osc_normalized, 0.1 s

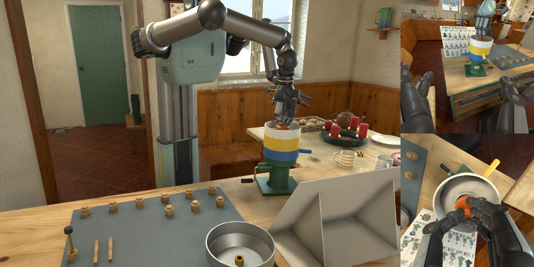R 511 138 292, -1 1 -100, -21 98 1, 9, tips 0 -14 144, 23 7 144, 0 12 147, -23 1 144. L 294 423 291, 75 -61 -27, -63 -78 1, 126, tips 0 74 145, 23 -103 129, 0 -73 147, -23 -102 129. Base. Camera 1246 -729 607, -80 52 -31, 55 84 -2

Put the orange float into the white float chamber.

[-0.001, -0.001, -0.026, 0.000, 0.000, 0.000, 1.00, 0.000, 0.000, 0.000, 0.000, 0.000, 0.000, 0.000, 0.000, 0.000, 0.000, 0.000, 0.000, 0.000, 0.000, 0.000, 0.000, 0.000, 0.000, -1.00, 0.000, 0.000, 0.000, 0.000, 0.000, 0.000, 0.000, 0.000, 0.000, 0.000, 0.000, 0.000, 0.000, 0.000, 0.000]
